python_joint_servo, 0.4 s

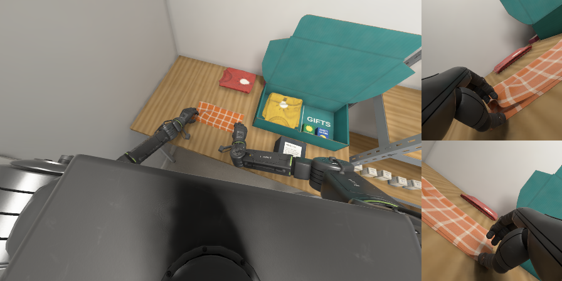R joints 38 26 -99 90 -38 -71 119, 483 -52 829, 54 9 -84, 84 -7 53, 24, tips 13 22 104, 17 59 104, 3 56 105, -10 54 102, -23 57 92. L joints 4 31 -32 84 -14 -5 52, 526 172 828, 47 -27 -84, -82 22 -53, 23, tips 13 -21 105, 17 -57 105, 3 -57 105, -11 -56 102, -23 -58 92. Torso joints 843. Base. Camera 112 11 1490, 40 7 -91, 18 -98 0
right.servo_j([0.666, 0.454, -1.726, 1.563, -0.658, -1.243, 2.079])
right.gripper.move(0.024)
right.move_thumb(0.013, 0.022, 0.104)
right.move_index(0.017, 0.059, 0.104)
right.move_middle(0.003, 0.056, 0.105)
right.move_ring(-0.010, 0.054, 0.102)
right.move_little(-0.023, 0.057, 0.092)
left.servo_j([0.073, 0.538, -0.564, 1.471, -0.249, -0.081, 0.908])
left.gripper.move(0.023)
left.move_thumb(0.013, -0.021, 0.105)
left.move_index(0.017, -0.057, 0.105)
left.move_middle(0.003, -0.057, 0.105)
left.move_ring(-0.011, -0.056, 0.102)
left.move_little(-0.023, -0.058, 0.092)
torso.move(0.843)
base.move(0.000, 0.000, 0.000)

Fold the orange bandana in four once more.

right.servo_j([0.635, 0.514, -1.647, 1.704, -0.643, -1.225, 1.947])
right.gripper.move(0.027)
right.move_thumb(0.013, 0.019, 0.104)
right.move_index(0.017, 0.060, 0.105)
right.move_middle(0.003, 0.060, 0.105)
right.move_ring(-0.010, 0.060, 0.102)
right.move_little(-0.023, 0.062, 0.092)
left.servo_j([0.031, 0.629, -0.566, 1.607, -0.217, -0.127, 0.928])
left.move_thumb(0.012, -0.021, 0.105)
left.move_index(0.018, -0.057, 0.106)
left.move_ring(-0.011, -0.058, 0.102)
